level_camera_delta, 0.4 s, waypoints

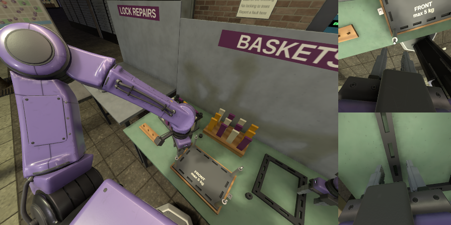R 655 654 95, 0 100 -1, -72 0 69, 50. L 40 469 241, -1 100 -1, 32 0 -95, 32. Base. Camera 1505, 0 71 71, 100 0 0

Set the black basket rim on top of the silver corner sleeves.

R501537498500499500500 L500500500500500500500 B501500500
